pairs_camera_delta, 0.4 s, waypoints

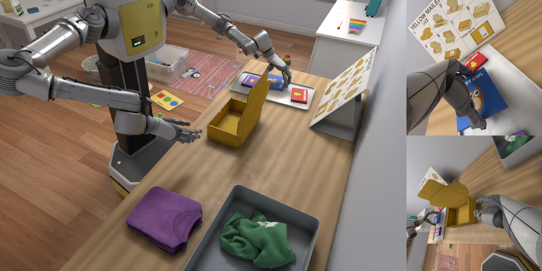R -86 -67 1078, 33 -43 84, 75 66 4, 39, tips 26 88 116, 34 139 119, 6 148 126, -22 140 120. L 383 -287 1516, 0 73 68, -91 -29 31, 104, tips 8 15 130, 25 -116 133, 7 -115 134, -11 -117 129. Base. Camera 1633, 0 -73 -68

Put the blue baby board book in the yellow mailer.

R: position x=+0 y=+0 z=+0 rotation rx=-0.1 ry=-0.1 rz=-0.3 grip=-1 thumb thumb_x=+0 thumb_y=+0 thumb_z=+0 index index_x=+0 index_y=-1 index_z=+0 middle middle_x=+0 middle_y=-1 middle_z=+0 | L: position x=-43 y=-16 z=-58 rotation rx=-0.2 ry=+17.0 rz=+15.9 grip=-3 thumb thumb_x=-2 thumb_y=-15 thumb_z=+2 index index_x=-1 index_y=+17 index_z=+5 middle middle_x=+0 middle_y=+14 middle_z=+1 ring ring_x=+0 ring_y=+2 ring_z=+1 | base forward=+0 left=+0 turn_left=+0.0
